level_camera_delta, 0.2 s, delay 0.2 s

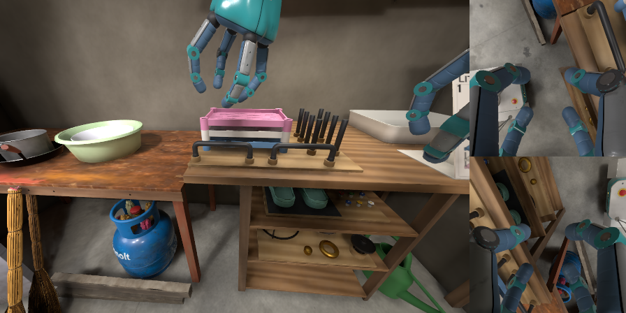R 228 60 146, 10 95 29, -93 20 -32, 50, tips 0 -32 124, 32 0 123, 0 32 123, -32 0 123. L -19 22 265, -35 91 22, -27 -32 91, 50, tips 0 31 123, 32 0 123, 0 -32 123, -32 0 123. Base. Head 17 28. Camera 265, 0 47 88, 100 0 0

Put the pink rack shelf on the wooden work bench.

R500500500500500500499t500500500i500500500m500500500r500500500 L500500500500500500499t500500500i500500500m500500500r500500500 B582498632
